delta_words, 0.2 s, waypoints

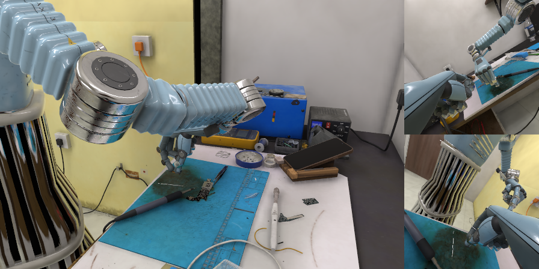R -71 344 627, -7 99 -9, -81 0 58, 0, tips 17 76 127, 18 96 127, 7 71 76, -10 63 64, -21 61 56. L -167 264 782, 10 97 -23, -91 18 37, 0, tips 34 -119 85, 32 -167 127, 6 -62 69, -9 -58 63, -21 -57 57. Camera 378, 0 39 92, 100 1 0

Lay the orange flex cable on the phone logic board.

R up 14 tipaway 0t499502500i500498499m501498498r500501500l501500500 L right 0 ccw 1 tipleft 1t500500500i500500500m500500500r500500500l501500500
